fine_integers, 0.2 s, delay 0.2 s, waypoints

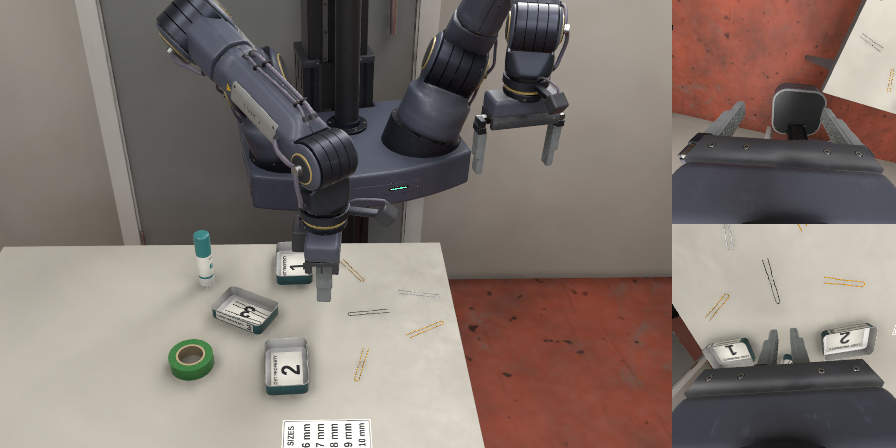R 563 -173 59, -2 0 -100, 96 -27 -2, 17. L 434 166 158, 0 0 -100, 0 -100 0, 110. Camera 1392 -342 785, -79 18 -58, 22 98 0
56297,-17301,5871,-24942,-18885,237,1682,43404,16596,15829,-31408,2,25,11000

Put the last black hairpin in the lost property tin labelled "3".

56562,-13055,3813,-23376,-21123,93,2580,43385,16623,15805,-31412,2,16,11000
